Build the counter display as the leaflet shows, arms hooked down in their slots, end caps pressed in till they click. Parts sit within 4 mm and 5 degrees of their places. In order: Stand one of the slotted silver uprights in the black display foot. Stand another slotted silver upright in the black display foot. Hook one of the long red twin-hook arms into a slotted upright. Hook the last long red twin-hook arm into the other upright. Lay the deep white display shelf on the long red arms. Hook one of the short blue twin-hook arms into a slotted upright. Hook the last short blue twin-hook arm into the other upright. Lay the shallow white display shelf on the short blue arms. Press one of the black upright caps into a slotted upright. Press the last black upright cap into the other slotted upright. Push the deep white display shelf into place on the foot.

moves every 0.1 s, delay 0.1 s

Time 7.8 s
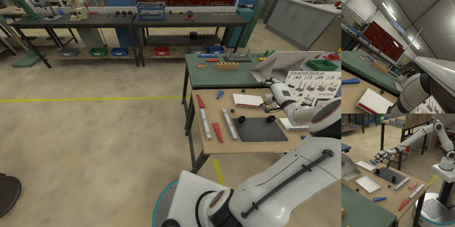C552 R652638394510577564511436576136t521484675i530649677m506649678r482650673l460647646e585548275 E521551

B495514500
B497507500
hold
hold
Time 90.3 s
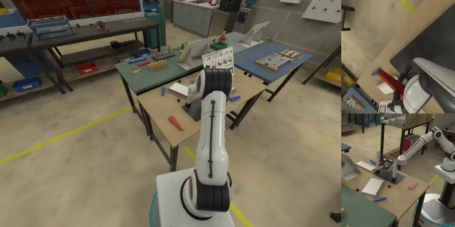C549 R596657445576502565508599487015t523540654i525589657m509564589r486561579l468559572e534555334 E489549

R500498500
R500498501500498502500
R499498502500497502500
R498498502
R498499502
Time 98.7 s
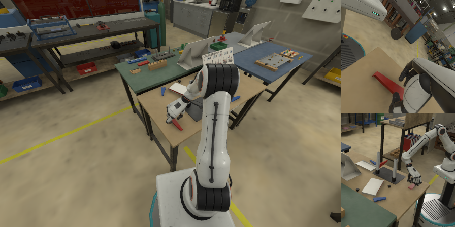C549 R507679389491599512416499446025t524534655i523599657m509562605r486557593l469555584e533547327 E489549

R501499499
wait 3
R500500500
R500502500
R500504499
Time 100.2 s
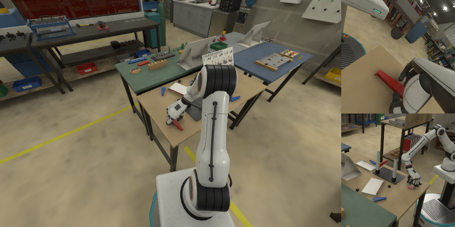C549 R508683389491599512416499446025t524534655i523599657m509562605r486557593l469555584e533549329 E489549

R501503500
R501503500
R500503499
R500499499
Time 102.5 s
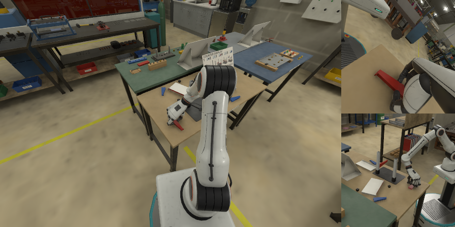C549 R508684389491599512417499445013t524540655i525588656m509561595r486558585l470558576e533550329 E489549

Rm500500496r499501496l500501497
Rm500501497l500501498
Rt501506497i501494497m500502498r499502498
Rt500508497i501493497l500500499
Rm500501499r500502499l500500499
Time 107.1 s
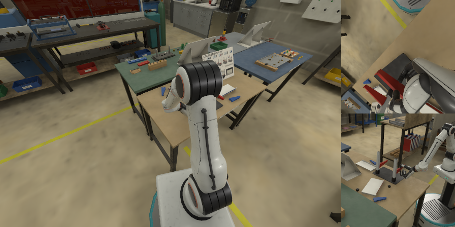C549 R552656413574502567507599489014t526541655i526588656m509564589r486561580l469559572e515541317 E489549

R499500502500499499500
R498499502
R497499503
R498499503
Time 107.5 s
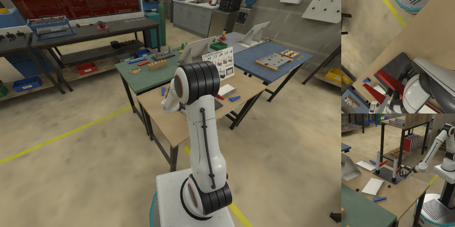C549 R551657414574501568509599489014t526541655i526588656m509564589r486561580l469559572e514542318 E489549

R498499503
R498499503
R498499503
R498499502
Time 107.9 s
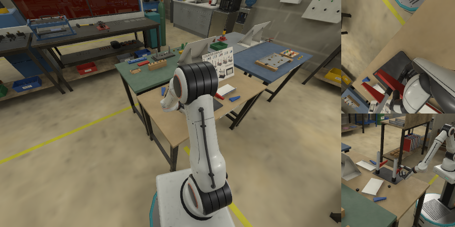C549 R550657416574501567509599489014t526541655i526588656m509564589r486561580l469559572e514543319 E489549

R498499502500500500500
R499500501499500499500
R500501500498500499500
R500502499
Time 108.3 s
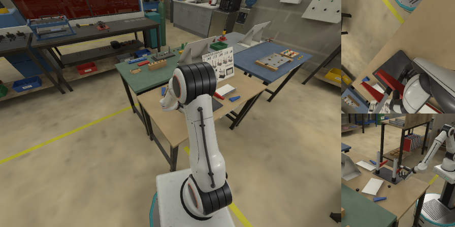C549 R549657417574501567509599488014t526541655i526588656m509564589r486561580l469559572e513544320 E489549

R501503499
R501503499
R501503498501500501500
R501503498503500502500
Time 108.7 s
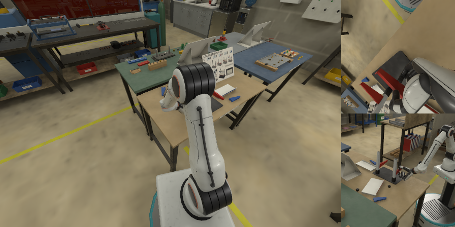C549 R549659417574501567509599488014t526541655i526588656m509564589r486561580l469559572e513544321 E489549

R501502498503500502500
R501502499503500502500
Rt500514495i502487494
hold
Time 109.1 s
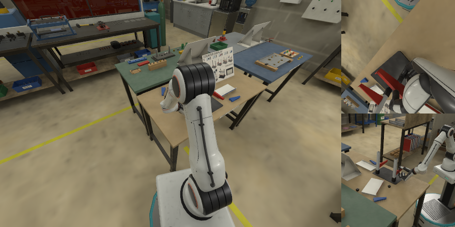C549 R550660417574500567507599492014t527540655i526587656m509564589r486561580l469559572e513544321 E489549

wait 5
Rt500508497i501492497
Rt500501500i500499500
Rt500499500i500501500
Rt500499500i500502500
Rt500498500
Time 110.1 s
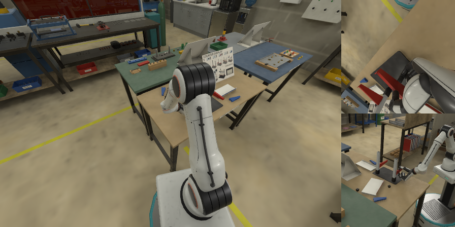C549 R550660417574500567507599492017t527538655i525590657m509564589r486561580l469559572e513544321 E489549

Rt500498500i500502500
Rt498493500i499509499m500499505r500498503l501498503
Rt497493500i498510499m500499508r500497505l500499505
Rt498497500m500500508r500495506l501497505
Rt499501500m500500508r500498508l501498506
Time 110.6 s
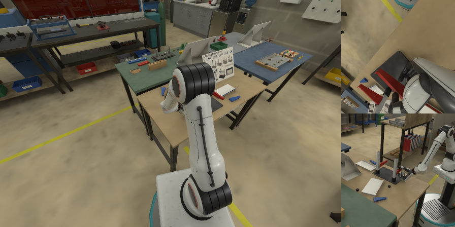C549 R550660417574500567507599492028t524531655i524599656m509563596r486559584l469558576e513544321 E489549

Ri500500501m500499507l500500504
Rm500499506r500501505l500501504
Rr500500503l501500502
Rr500500503l501499503
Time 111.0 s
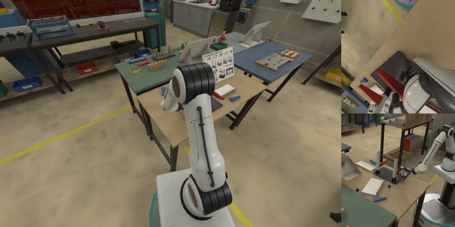C549 R550660417574500567507599492027t524533655i524600657m509562604r486557592l469557582e513544321 E489549

hold
R500499498
R497499495501500500500
R492499492501500501500
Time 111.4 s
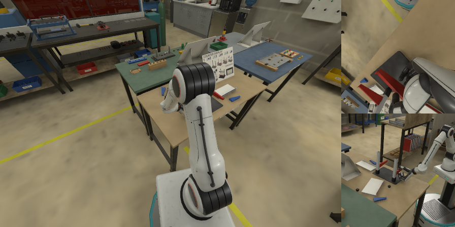C549 R549660416574500567507600493027t524533655i524600657m509562605r486557594l469556584e513544321 E489549

R487499489502501502500
R483499488503502503500
R480498491507505506500
R479496497511508510500
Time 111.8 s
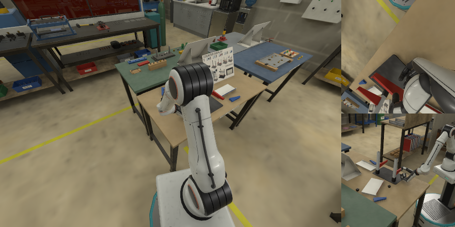C549 R542660412576500565501600498027t524533655i524600657m509562605r486557594l469556584e510543318 E489549

R479495504515511514500
R479495509517513517500
R479497511518514518500
R480497512518514518500
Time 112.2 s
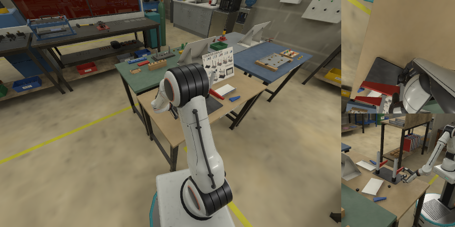C549 R533658415587505549481595525027t524533655i524600657m509562605r486557594l469556584e507544318 E489549

R480497512518514519500
R480497512518514519500
R479497512519514519500
R480497512518514519500
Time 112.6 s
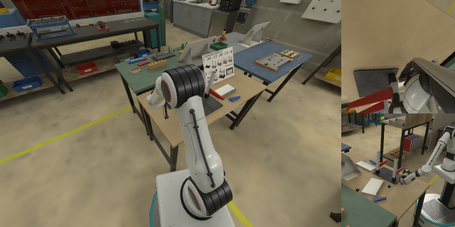C549 R524658419593518531466576556027t524533655i524600657m509562605r486557594l469556584e505545319 E489549

R481497512518514519500
R481497512518514519500
R480497512518514519500
R480497512517514519500
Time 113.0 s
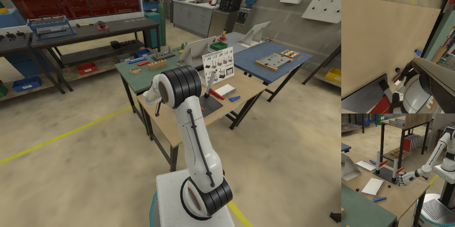C549 R515658425591538518465546582027t524533655i524600657m509562605r486557594l469556584e504546320 E489549

R482497512517514519500
R482496512517515519500
R482496511517515519500
R482497511517514519500
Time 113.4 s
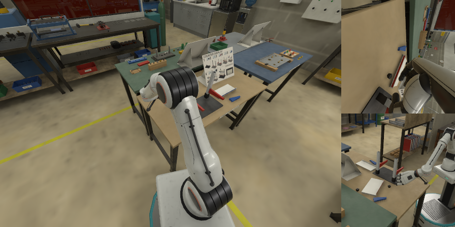C549 R506658430580559510478514597027t524533655i524600657m509562605r486557594l469556584e502548321 E489549

R483497511517514519500
R483497511517515520500
R483497511517515520500
R483497511517515519500
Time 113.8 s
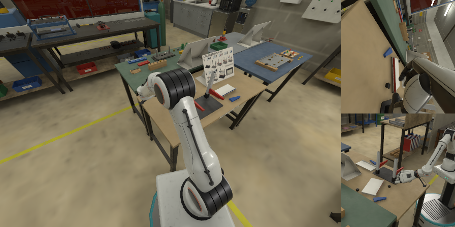C549 R497659435562578511501485599027t524533655i524600657m509562605r486557594l469556584e500549321 E489549

R483498510516515519500
R483498510516515520500
R483498510517515520500
R484498509516514519500
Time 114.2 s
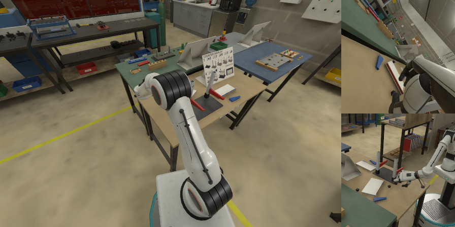C549 R489659441541589520531465589027t524533655i524600657m509562605r486557594l469556584e498552323 E489549

R486499507514513517500
R489498506511510513500
R493498504508507509500
R497499502505504506500
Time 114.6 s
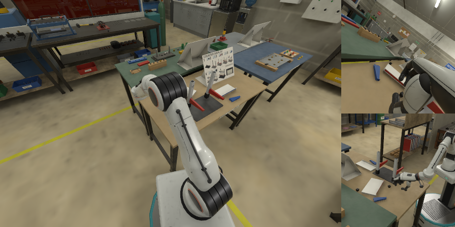C549 R483659444527591531552459575027t524533655i524600657m509562605r486557594l469556584e496554324 E489549

R499499500
hold
R501499499500500500500
hold
R501499500
hold
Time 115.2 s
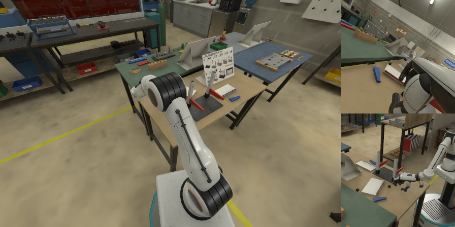C549 R482659445525591532554459574027t524533655i524600657m509562605r486557594l469556584e495554324 E489549

B502495500
B507483500
B514470500
B519458500
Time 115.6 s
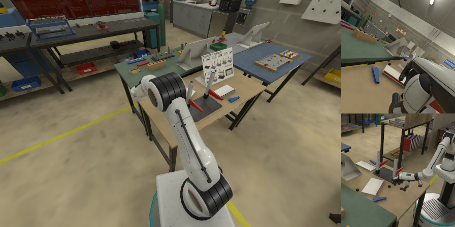C550 R484664446525591533553459574027t524533655i524600657m509562605r486557594l469556584e500560326 E489549

B522451500
B524447500
B524447500
B522451500
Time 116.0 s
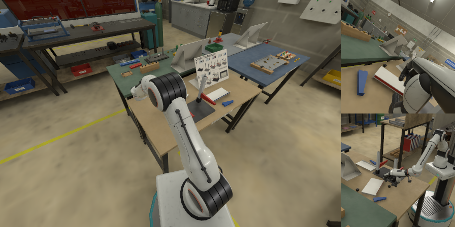C549 R489665447524591533552459575027t524533655i524600657m509562605r486557594l469556584e505560326 E489549

B518460500
B513471500
B507484500
hold
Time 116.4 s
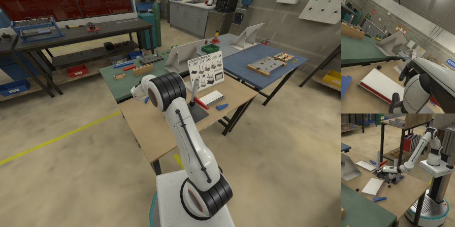C549 R484662441524591532553460575027t524533655i524600657m509562605r486557594l469556584e499557320 E489549

hold
hold
hold
hold
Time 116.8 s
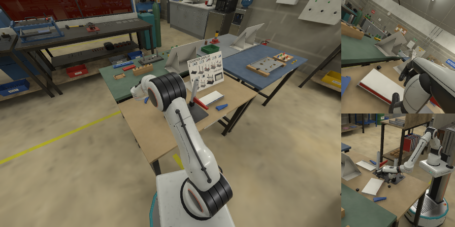C549 R484661441525591532553459574027t524533655i524600657m509562605r486557594l469556584e498557320 E489549

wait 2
Rt500500501i500502502m500500501
Rt500493510i500512513m499501516
Rt500475521i502530521m498513545
Rt500463519i507540516m498553565
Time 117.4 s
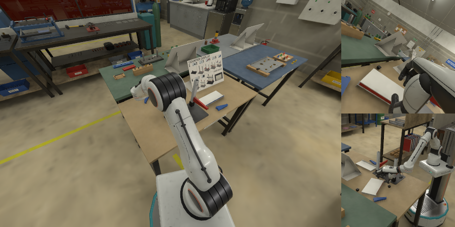C549 R483661441525591532553459574046t524522668i523617673m508563628r486557594l469556584e498557320 E489549

Rt499463507i508527505m501582550
Rt498478499i507514499m502568522
Rt498490498i504506499m502532502
Rm501510499
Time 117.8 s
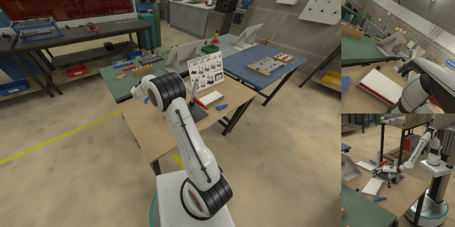C549 R483661441525591532553459574136t522486675i533648677m509646678r486557594l469556584e498557320 E489549

hold
Ri500501500m500502500
Rt500509501i500494501m500495500
Rt500515501i500487501m500489500
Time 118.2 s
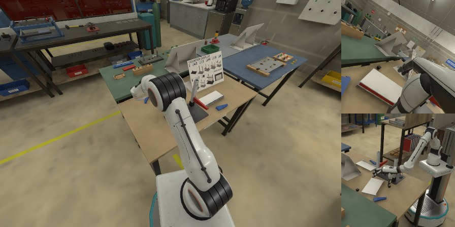C549 R483661441525591532553459574136t522487676i533645678m509648678r486557594l469556584e498557320 E489549

Rt500515501i500490500m500488500
Rt500512500i500495498m500488500
Rt500513500i500494499m500488500
Rt500514500i500489500m500488500
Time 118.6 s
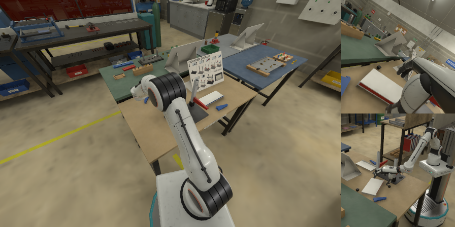C549 R483661441525591532553459574104t522506677i533633678m509631678r486557594l469556584e498557320 E489549

Rt500513500i500488500m500488500
Rt500510500i500488500m500488500
Rt500509500i500488500m500488500
Rt500509500i500488500m500488500
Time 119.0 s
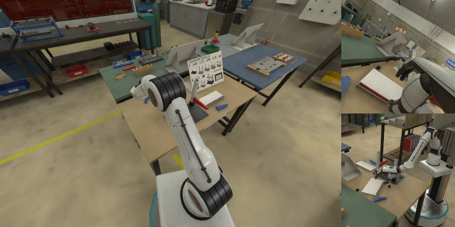C549 R483661441525591532553459574073t522521677i533616678m509615678r486557594l469556584e498557320 E489549

Rt500508500i500488500m500488500
Rt500508500i500488500m500488500
Rt500509500i500488500m500488500
Rt500509500i500488500m500488500
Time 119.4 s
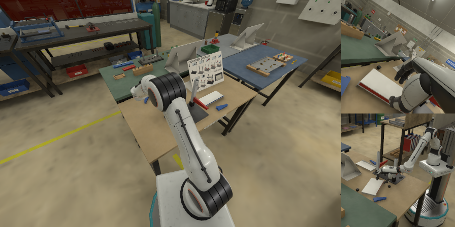C549 R483661441525591532553459574046t522532677i533600678m509599678r486557594l469556584e498557320 E489549

Rt500510500i500488500m500489500
Rt500510500i500494500m500495500
Rt500503500i500496500m500497500
Ri500499500
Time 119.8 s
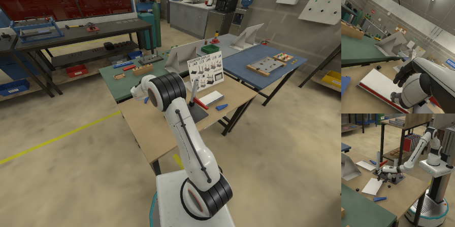C549 R483661441525591532553459574025t522542677i533589678m509589678r486557594l469556584e498557320 E489549

Rt500502499i500497499m500497499r500500499l501500499
Rt500501500i500499500m500499500r500500499l501500500
R501500499t500502500i500499500m500499500
Rt500505499i500498499m500498499r500500498l500500499
Rt500501500i500501500m500501500r500500501l500500501
R501500499r500500501l500500501
